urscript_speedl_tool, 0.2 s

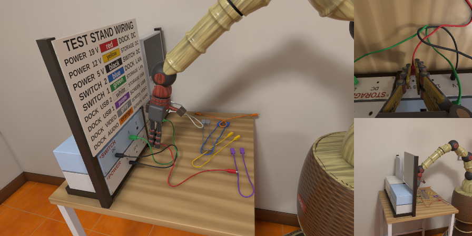R -133 484 708, -25 97 7, -28 0 -96, 10. Base. Camera 549, -5 48 88, 99 10 0

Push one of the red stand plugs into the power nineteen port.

speedl(in_tool([-0.017, 0.001, 0.011, 0.00, 0.00, 0.00]), a=5)
rq_move(255)
set_base([0.000, 0.000, 0.00])
